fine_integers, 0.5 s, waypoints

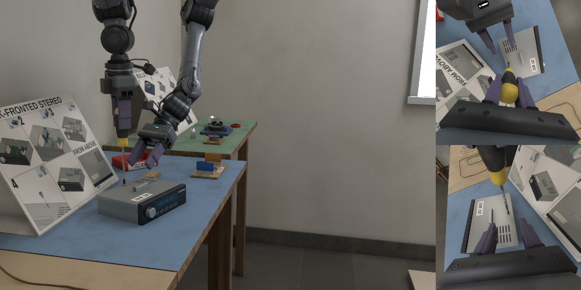R 329 -52 920, 38 71 -59, 88 -47 0, 50. L 363 6 1037, -1 -1 -100, -54 84 0, 30. Base. Camera 88 1158 1262, 2 -97 -23, -100 -3 1
32850,-5178,92005,-21021,-12563,-10674,4953,36250,646,103740,8896,-30012,45,2967,0,0,0

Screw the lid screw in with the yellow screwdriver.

32828,-5167,91992,-21022,-12562,-10673,4953,36197,678,104450,17945,-25686,118,26,12,-4,4
